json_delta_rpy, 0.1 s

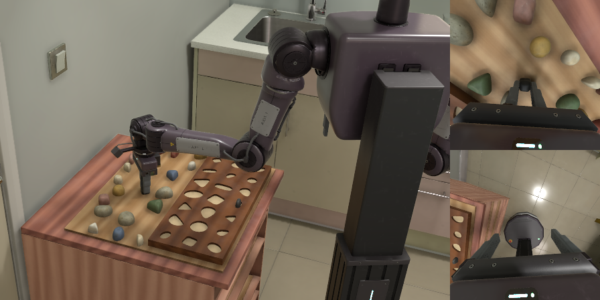R 373 -44 983, 0 0 -100, 0 -100 0, 110. L 300 584 831, 0 0 -100, 96 29 0, 23. Base. Camera -1308 551 1915, 85 -11 -51, -10 -99 5

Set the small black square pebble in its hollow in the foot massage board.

{"left": {"position": {"x": 0.2, "y": 0.3, "z": 3.9}, "rotation": {"roll": -0.1, "pitch": 0.0, "yaw": 0.0}, "grip": 0.17}}
